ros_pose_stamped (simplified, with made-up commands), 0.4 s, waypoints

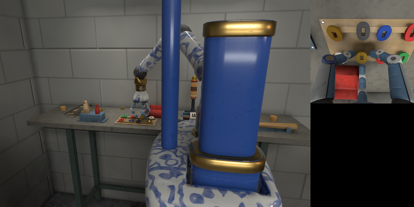R 454 369 28, 0 0 -100, 49 87 0, 43, tips 0 -29 147, 25 15 146, -26 15 146. Base. Camera -646 91 431, 94 17 -28, 17 -98 -1
pose: {position: {x: 0.4539, y: 0.3690, z: 0.0283}, orientation: {x: 0.256, y: 0.967, z: -0.002, w: 0.002}}
gripper: {position: 0.0427}
thumb: {thumb_x: 0.0000, thumb_y: -0.0292, thumb_z: 0.1468}
index: {index_x: 0.0253, index_y: 0.0148, index_z: 0.1463}
middle: {middle_x: -0.0255, middle_y: 0.0149, middle_z: 0.1464}
base: {forward: 0.0000, left: 0.0000, turn_left: 0.000}

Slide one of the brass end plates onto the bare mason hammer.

pose: {position: {x: 0.4539, y: 0.3692, z: 0.0230}, orientation: {x: 0.256, y: 0.967, z: -0.001, w: 0.003}}
gripper: {position: 0.0419}
thumb: {thumb_x: 0.0000, thumb_y: -0.0277, thumb_z: 0.1468}
index: {index_x: 0.0244, index_y: 0.0143, index_z: 0.1463}
middle: {middle_x: -0.0254, middle_y: 0.0148, middle_z: 0.1471}
